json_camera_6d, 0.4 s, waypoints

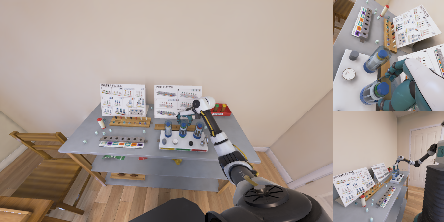R 122 83 765, 0 76 65, -89 -29 35, 48, tips 15 14 124, 24 78 125, 6 78 125, -10 42 56, -22 42 51. Base. Head -22 40. Camera 723, 0 -76 -64
{"arm": {"position": [0.122, 0.083, 0.765], "rotation": [-0.452, 0.576, -0.681, -0.892, -0.290, 0.347], "gripper": 0.048, "thumb": [0.015, 0.014, 0.124], "index": [0.024, 0.078, 0.125], "middle": [0.006, 0.078, 0.125], "ring": [-0.010, 0.042, 0.056], "little": [-0.022, 0.042, 0.051]}, "base": [0.000, 0.000, 0.000], "head": [-0.386, 0.698]}

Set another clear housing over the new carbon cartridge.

{"arm": {"position": [0.122, 0.085, 0.768], "rotation": [-0.571, 0.528, -0.629, -0.821, -0.366, 0.438], "gripper": 0.034, "thumb": [0.017, 0.051, 0.114], "index": [0.022, 0.059, 0.122], "middle": [0.005, 0.058, 0.119], "ring": [-0.011, 0.042, 0.056], "little": [-0.021, 0.041, 0.052]}, "base": [0.000, 0.000, 0.000], "head": [-0.387, 0.698]}
